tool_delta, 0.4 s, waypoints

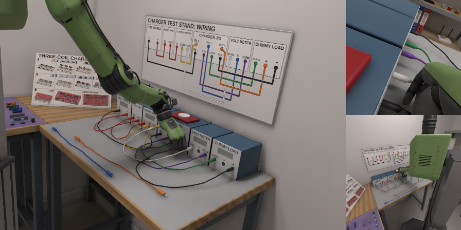R 73 513 1133, 13 97 20, 60 8 -80, 4, tips 17 33 106, 18 60 108, 6 44 72, -10 41 64. Base. Camera 536, 3 31 95, 99 -11 0

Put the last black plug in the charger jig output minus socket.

R498501491499500500503t500498500i500502500m500500502r500499502 B500500500
